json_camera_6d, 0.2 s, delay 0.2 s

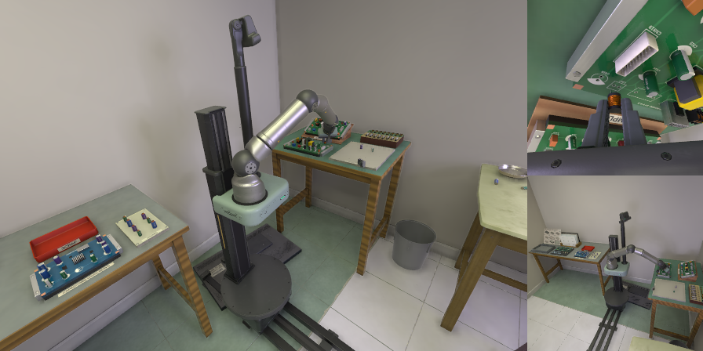R 402 -228 1544, 8 38 92, -100 5 7, 13. Base. Camera 607, -8 -88 -47
{"arm": {"position": [0.402, -0.228, 1.544], "rotation": [0.022, 0.923, -0.384, -0.996, 0.053, 0.070], "gripper": 0.013}, "base": [0.000, 0.000, 0.000]}

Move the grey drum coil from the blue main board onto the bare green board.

{"arm": {"position": [0.401, -0.228, 1.546], "rotation": [0.023, 0.923, -0.384, -0.996, 0.053, 0.068], "gripper": 0.000}, "base": [0.000, 0.000, 0.000]}
